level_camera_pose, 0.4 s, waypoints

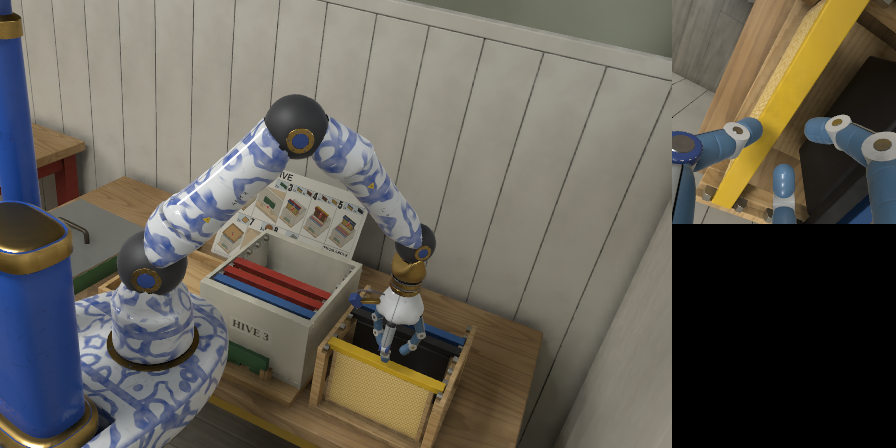R 221 784 913, 1 100 1, 42 -1 91, 38, tips 0 -27 147, 23 13 147, -24 14 147. Base. Camera 1714, 7 49 87, 99 -14 0
R555696478501600501542499591038t500500500i500500500m500500500 B500500500

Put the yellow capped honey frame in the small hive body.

R555703478501600501542499591038t500499500i501501500
